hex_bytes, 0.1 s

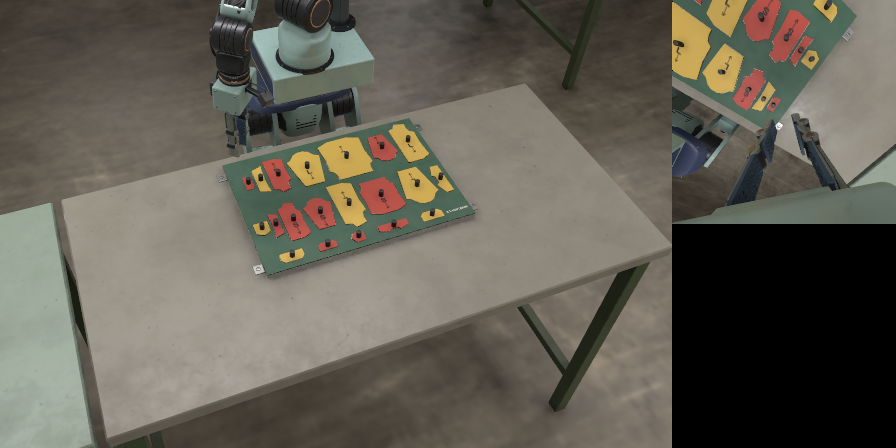R -202 1060 1159, -5 100 1, -32 -1 -95, 30. Base. Camera 1222, 1 76 66, 100 -2 0

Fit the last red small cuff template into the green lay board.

7EE8D77E9800800800C8E800800800
